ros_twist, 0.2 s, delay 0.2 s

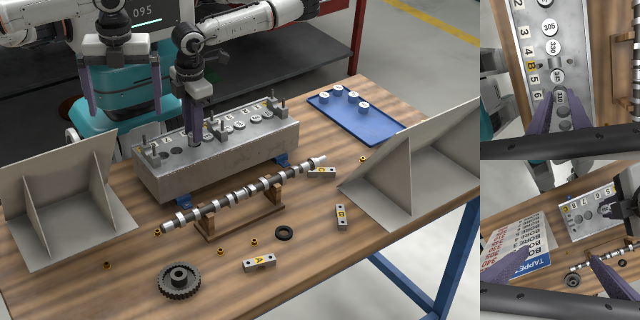R 372 -154 294, 0 0 -100, 50 87 0, 128. L 330 27 132, 0 0 -100, 100 1 0, 29. Base. Camera 1396 -513 995, -66 42 -62, 54 84 0

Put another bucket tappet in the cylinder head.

right_twist: {linear: {x: 0.000, y: 0.000, z: 0.000}, angular: {x: 0.00, y: 0.00, z: 0.00}}
right_gripper: {position: 0.128}
left_twist: {linear: {x: 0.000, y: 0.000, z: -0.023}, angular: {x: 0.00, y: 0.00, z: 0.00}}
left_gripper: {position: 0.000}
cmd_vel: {linear: {x: 0.000, y: 0.000}, angular: {z: 0.00}}
